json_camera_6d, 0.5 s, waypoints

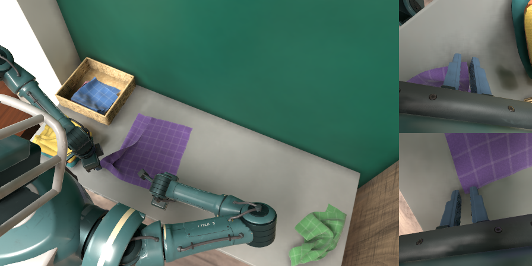R -112 214 1140, -2 29 96, 38 -88 28, 16. L -368 114 1179, 4 47 88, -39 -81 44, 16. Base. Camera 1911, 5 -48 -88
{"right": {"position": [-0.112, 0.214, 1.140], "rotation": [-0.926, -0.367, 0.090, 0.377, -0.884, 0.276], "gripper": 0.016}, "left": {"position": [-0.368, 0.114, 1.179], "rotation": [-0.918, 0.365, -0.153, -0.394, -0.806, 0.442], "gripper": 0.016}, "base": [0.000, 0.000, 0.000]}

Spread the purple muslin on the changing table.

{"right": {"position": [-0.106, 0.195, 1.105], "rotation": [-0.928, -0.349, 0.132, 0.373, -0.843, 0.388], "gripper": 0.030}, "left": {"position": [-0.362, 0.086, 1.149], "rotation": [-0.899, 0.382, -0.214, -0.438, -0.805, 0.401], "gripper": 0.030}, "base": [0.000, 0.000, 0.000]}
